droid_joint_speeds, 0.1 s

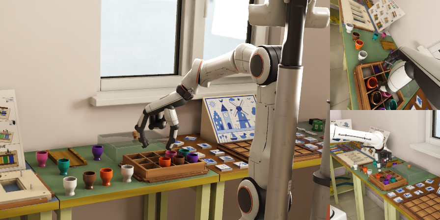R joints 27 -4 111 20 63 -87, 550 -108 885, 2 1 -100, 90 43 2, 63, tips 22 25 177, 33 108 178, 9 109 178, -14 58 91, -31 57 81. Torso joints 281. Base. Camera -563 1143 1382, 64 -74 -22, -75 -66 4

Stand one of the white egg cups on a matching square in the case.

[-0.56, -0.21, 0.22, -0.07, -0.39, 0.67, 0.54, 0.000, 0.000, 0.000, 0.000, 0.000, 0.000, 0.000, 0.000, 0.000, 0.000, -0.005, 0.009, 0.008, -0.006, 0.010, 0.000, 0.000, 0.000, 0.00]
